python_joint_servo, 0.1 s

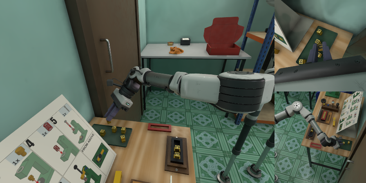R joints -23 101 101 91 126 75 -91, 911 -161 83, 69 17 -71, 25 -97 1, 15. Torso joints 524. Base. Camera 863 359 491, -14 -85 -50, -98 20 -6
arm.servo_j([-0.410, 1.755, 1.763, 1.590, 2.193, 1.305, -1.593])
arm.gripper.move(0.015)
torso.move(0.524)
base.move(0.000, 0.000, 0.000)

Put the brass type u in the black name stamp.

arm.servo_j([-0.481, 1.797, 1.714, 1.721, 2.113, 1.469, -1.736])
arm.gripper.move(0.000)
